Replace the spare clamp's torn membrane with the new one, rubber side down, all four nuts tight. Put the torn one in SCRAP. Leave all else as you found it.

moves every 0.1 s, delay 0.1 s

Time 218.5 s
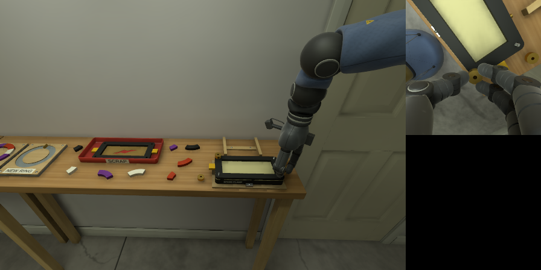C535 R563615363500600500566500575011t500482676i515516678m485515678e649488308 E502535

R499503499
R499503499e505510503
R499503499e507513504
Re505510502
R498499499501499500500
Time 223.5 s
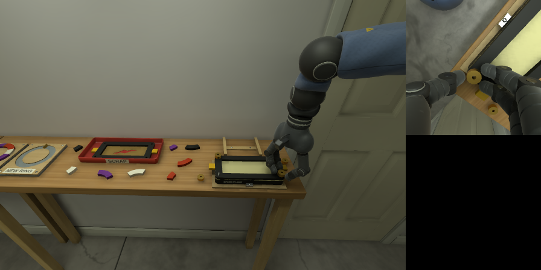C535 R564617364500600500429500570027t500473676i515523678m485523678e654500311 E502535

R499499499501451500500
R499498500501451500500t500501500e500496497
R499498499500451500500
R499498499500452500500e499496498
R499500499500452500500
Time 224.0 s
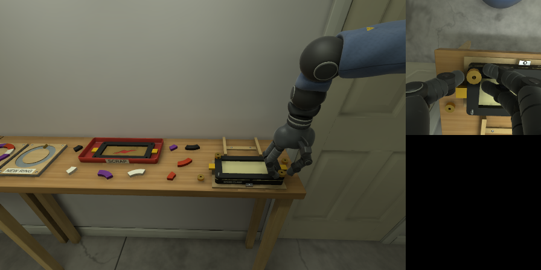C535 R564617364500600500401500488028t500474676i515524678m485524678e653498310 E502535

R499499499500451500500e499497499
R498498500500451500500
R498498500500452500500e503505501
R499499499500453500500
R499499499501453501500e502501498
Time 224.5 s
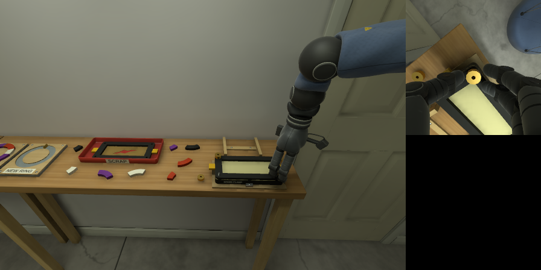C535 R564617364500600500448500415028t500474676i515524678m485524678e653497311 E502535

R499499499501451501500
R498498499500451500500e499497499
R498498499500451500500
R499498499501451500500e498496498
R500499499501452500500
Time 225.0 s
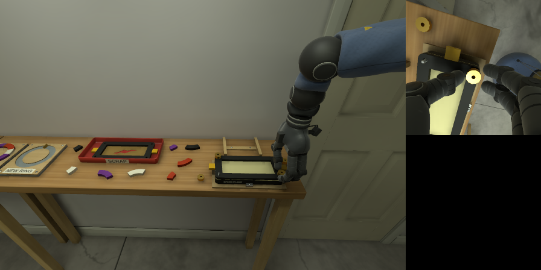C535 R564617364500600500535500406028t500474676i515524678m485524678e652495310 E502535

R499499498500451500500e499496498
R498499498500451500500
R498498499500451500500e499496499
R499498499500451500500
R499499499500452500500e500496498
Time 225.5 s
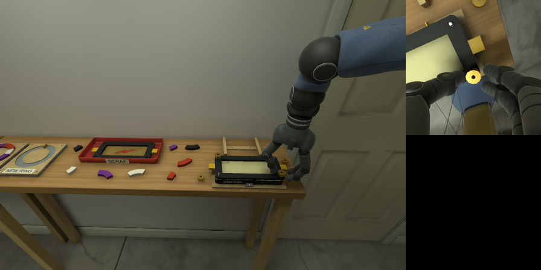C535 R564617364501600500595499470028t500474676i515524678m485524678e650492310 E502535

R499499499500452501500
R499498499500451501500e500496497
R499499499501451500500
R499499499501451500500e498496498
R499499499500454500500
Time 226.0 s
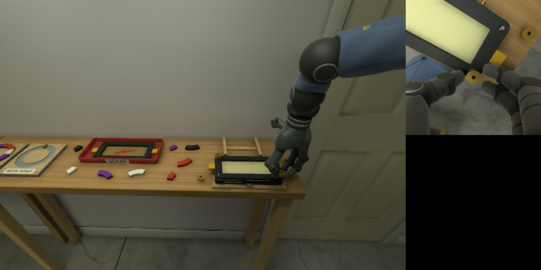C535 R564617364500600500582499557028t500474676i515524678m485524678e649489309 E502535

R499498499500471500500
hold
hold
hold
R499499499t500504500i500495500m500496500
R499500499e508510501
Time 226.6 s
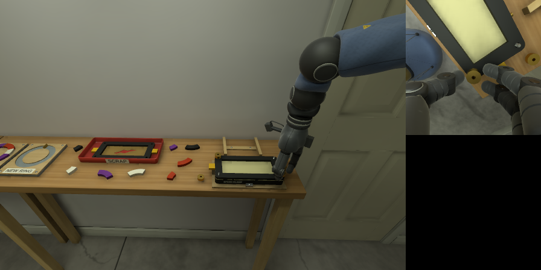C535 R564617364500600500566500576028t500474676i515524678m485524678e648488308 E502535

Rt500504500m500496500
Rt500504500i500495500m500495500
R499498499500500500500t500501500i500495500
Rt500499500m500496500
Ri500495500m500495500
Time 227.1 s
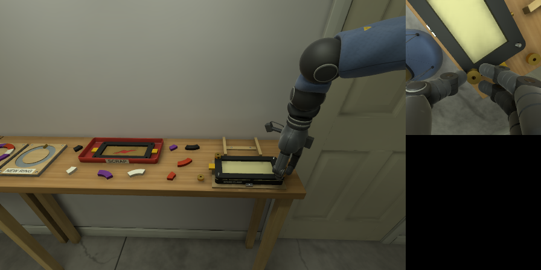C535 R564617364500600500566500575017t500477676i515516678m485516678e650490309 E502535

Ri500500499
Ri500501500m500495500
R499499499500503500500m500495500e504507501
R499498499500520500500t500503499i500497499m500498499e507513502
R499499499500538500500t500507498i500493498m500495498
R499499499500547499500t500510496i500492497m500493496
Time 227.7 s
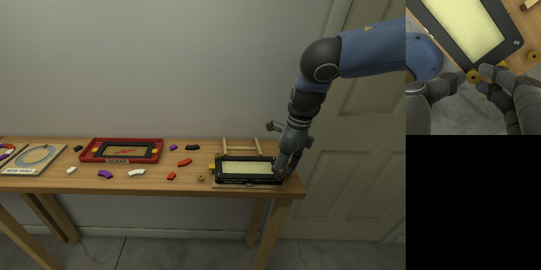C535 R564617364500600500579500561015t500477676i515516678m485514679e652494309 E502535

R499498499499549499500t500511496i500492497m500492496e503507502
R498499499499549500500t500512495i500492497m500491496
R499498500500549500500t500513495i500491496m500491496e505507500
R500498500500549499500t500513495i500490496m500490496
R499498500500549499500
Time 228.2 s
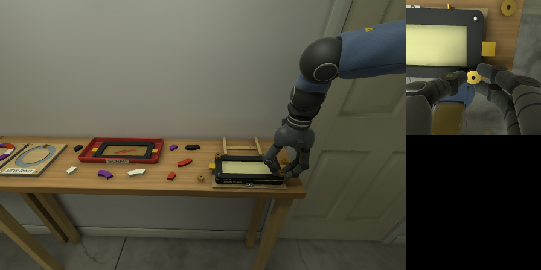C535 R564618364500600500597500475012t500479676i515514677m485513677e653497311 E502535

R500498500500549499500t500514495i500491497e504506500
R500498499500548499500e501501499
R500498499500547499500e499497498
R500498499500548500500
R500498499500548500500e503504499
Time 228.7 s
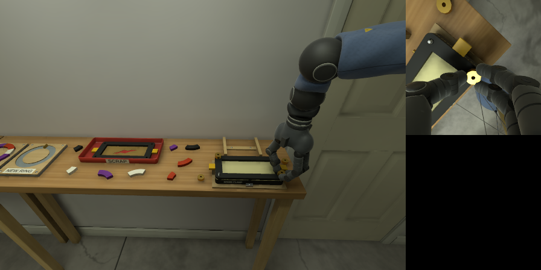C535 R564617364500600500542500409011t500479676i515513677m485513677e653497310 E502535

R500498499500549499500
R500498499499549499500e503505501
R500498499499549500500
R501498499500549499500e504506500
R501498498500549499500
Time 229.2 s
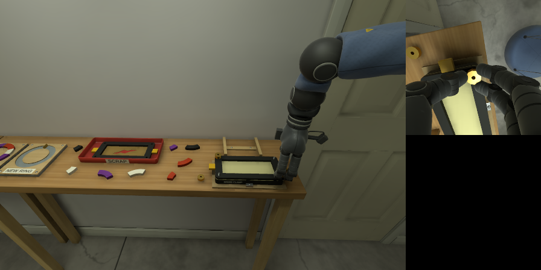C535 R564617364500600500446500416011t500480676i515514677m485513678e654500311 E502535

R500498498500549499500e503505500
R500498498500549500500
R500498498500548500500e503505499
R500498498499549499500
R500498498499549499500
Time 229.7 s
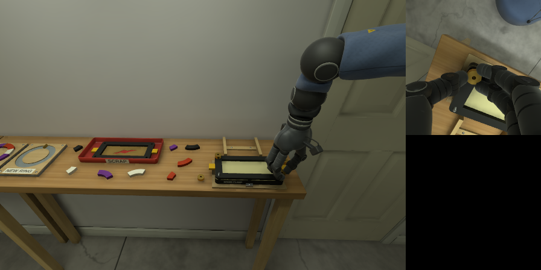C535 R564617364500600500402500482011t500480676i515514678m485514678e655502311 E502535

R499498498500549500500e504506499
R499498498500549500500
R499498498500549499500e502505501
R499498498499549499500
R499498498499549500500e503505500
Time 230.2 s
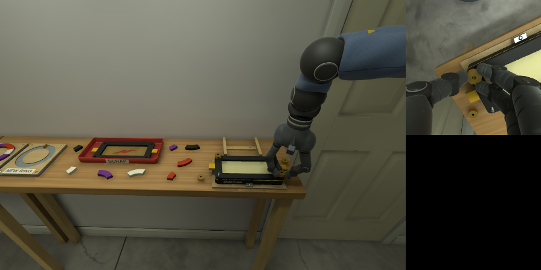C535 R564617363500600500432500573011t500480676i515514678m485514678e656504312 E502535

R499498499500549500500
R499498499500545499500
R499498499500528499500e502503500
R499498499500511500500
R499498499500502500500
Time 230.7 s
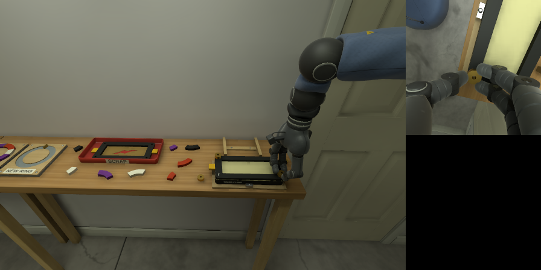C535 R564618363500600500486500599011t500480676i515514678m485513678e656506312 E502535

Rt500510496i500491496m500491496
Rt500506498i500495498m500494498
R499497499t500502499i500498499m500498499e501497497
Rt500499500i500501500m500501500e499492496
Rt500498500i500502500m500502500e498491496
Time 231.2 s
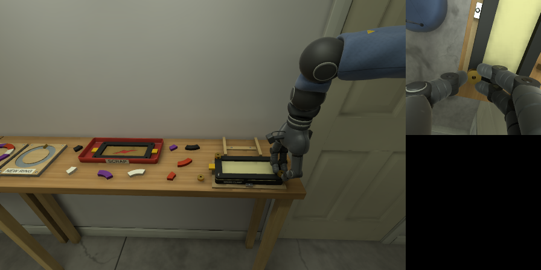C535 R564617363500600500487500599013t500479676i515515678m485514678e655504312 E502535

R499497499500497500500t500497500i500503500m500503500e498491497
R499498499500480500500t500496500i500504500m500504500e500494497
R499498499500461500500t500496500i500508500m500509500
R499499499500453500500t500498500e501498498
R499498499500452501500
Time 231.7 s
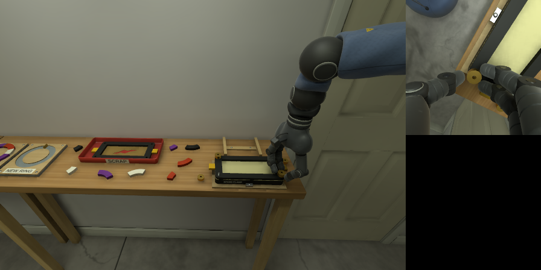C535 R564617364500600500443500582026t500474676i515523678m485522678e654500311 E502535

R499499499500451501500i500502500e501497497
R499499499501451500500
R499498500501451500500e499496498
R499499499500451500500
R499499499500451500500e499497499
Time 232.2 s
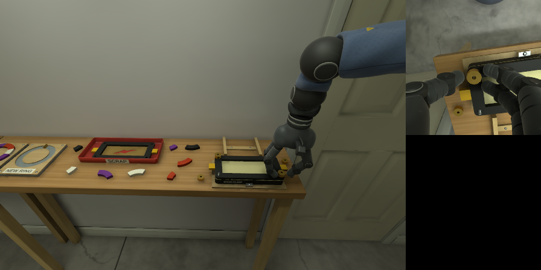C535 R564617364500600500400500505028t500474676i515525678m485525678e653497310 E502535

R499498500501452500500e502503500
R499498500501453500500
R499499499500453500500
R498499499500452500500e500498499
R498498499500452501500
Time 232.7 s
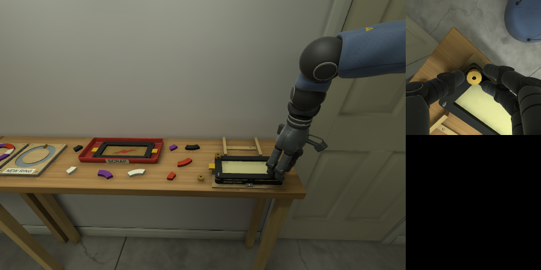C535 R564617364500600500433500426028t500474676i515525678m485525678e653497310 E502535

R498498499500451501500e500497498
R499499499501451500500
R499499499501451500500e499496499
R499499499500452500500
R499498499500451500500e499496498
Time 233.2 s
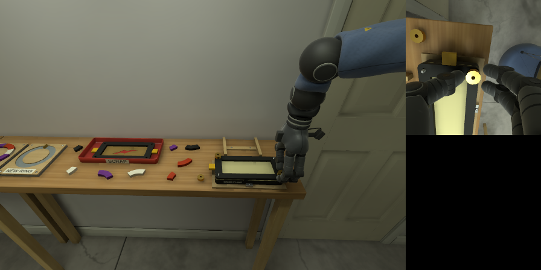C535 R564617364500600500526500403028t500474676i515525678m485525678e651494310 E502535

R499499499500451501500
R499498499501451501500e500496496
R499498499501451500500
R498498498501451500500
R498499498500452500500e499497499
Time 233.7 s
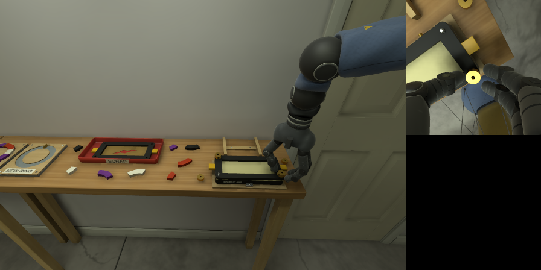C535 R564617364500600500588500453028t500474676i515525678m485525678e650491309 E502535

R499499499500452500500
R499498499500451500500e499496498
R499498499500451501500e499496497
R499498499500451501500
R499499498500451500500e499496499
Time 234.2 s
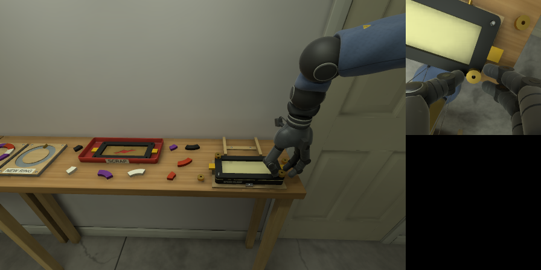C535 R564617364500600500587500549028t500474676i515525678m485525678e648488308 E502535

R499499498501455500500
R499499499500472500500
R500499499500489500500
hold
hold
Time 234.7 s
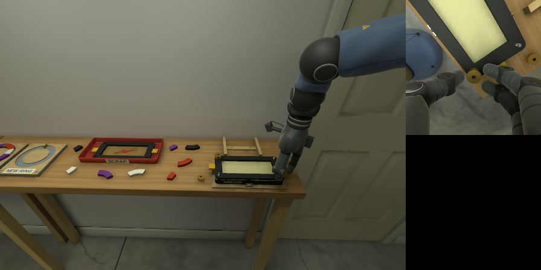C535 R564617363500600500565500576028t500474676i515525678m485525678e648487308 E502535

R499499499500501500500t500503500i500496500m500496500
Rt500504500m500495500e506509501
Ri500496500m500495500
R499500499t500504500i500495500m500495500
Rt500504500m500495500
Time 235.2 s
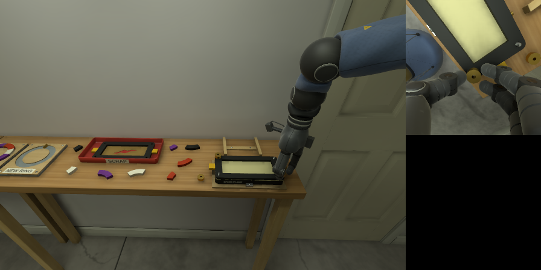C535 R564617363500600500566500575020t500478676i515520678m485520678e649489308 E502535

Rt500499500i500496500m500495500
Ri500495500m500495500
Ri500501500m500495500
Ri500501500m500495500
R498498499500503500500t500504499i500497499m500497499e505507501
R498498499500520500500t500507498i500493498m500496497e509514502
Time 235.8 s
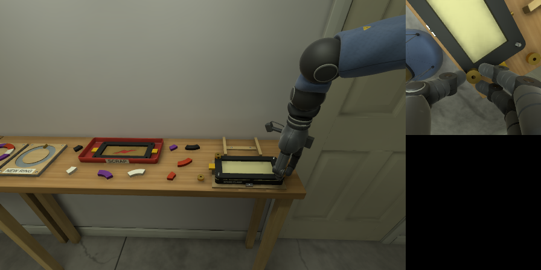C535 R564617364500600500566500575017t500477676i515518678m485514679e649490309 E502535

R499499499500539500500t500508498m500494497
R499499499500548500500t500508497i500493497m500492496
R499498499500549499500t500510497i500493498m500492497e504507501
R499499500500549499500t500512496i500491497m500491496
R499498500500549499500t500513495i500490496m500490496e503505501
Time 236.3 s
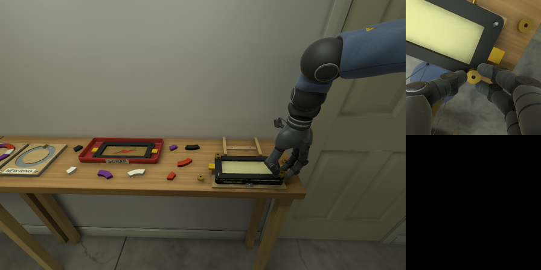C535 R564617363500600500599500511013t500479676i515515678m485513678e652495310 E502535

R500498500500549500500t500513495
R500499500499549500500e504506500
R500498499499549500500
R500498499500549499500t500514495
R500498499500549499500e503506501
